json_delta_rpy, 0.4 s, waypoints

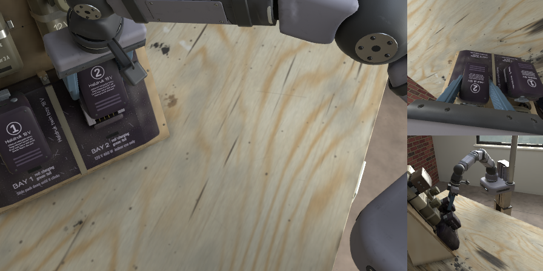R 569 315 1111, 35 -6 -94, 15 99 0, 71. Camera 41 528 1739, 44 -37 -82, -63 -78 1

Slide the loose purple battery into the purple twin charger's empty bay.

{"arm": {"position": {"x": -13.2, "y": 1.3, "z": -25.1}, "rotation": {"roll": 0.1, "pitch": 0.7, "yaw": 0.0}, "grip": 0.48}}
